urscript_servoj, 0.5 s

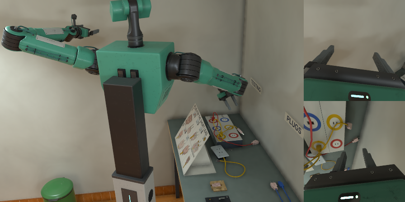R joints 56 29 -71 61 41 -97 -10, 671 -372 230, -10 -50 -86, 67 -67 31, 45. L joints 55 137 -52 138 -26 -9 -51, 422 500 795, 100 -3 -7, -5 -97 -22, 110. Torso joints 921. Base. Camera -1217 -631 1165, 83 37 -42, 38 -92 -7
servoj([0.9751, 0.5145, -1.2450, 1.0654, 0.7127, -1.6928, -0.1745]) # right
rq_move(150) # right
servoj([0.9582, 2.3914, -0.9132, 2.4166, -0.4479, -0.1544, -0.8910]) # left
rq_move(0) # left
set_torso([0.921])
set_base([0.000, 0.000, 0.0000])

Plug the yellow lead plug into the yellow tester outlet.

servoj([1.0661, 0.4914, -1.2944, 0.8635, 0.8928, -1.6544, -1.0758]) # right
servoj([0.9591, 2.3918, -0.9135, 2.4167, -0.4480, -0.1537, -0.8908]) # left
set_base([0.000, 0.000, -0.0002])
